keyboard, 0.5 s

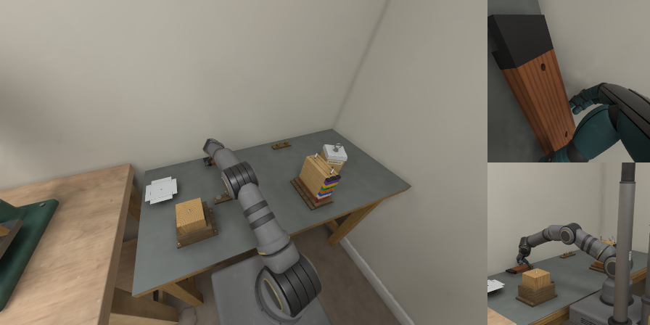R -100 612 692, 48 85 20, -38 0 92, 72, tips 12 -3 104, 18 81 105, 4 82 105. Base. Camera 631, 0 69 72, 100 0 0

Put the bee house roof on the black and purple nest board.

> a1 x14 thumb 0 10 0 index 0 -8 0 middle 0 -8 0
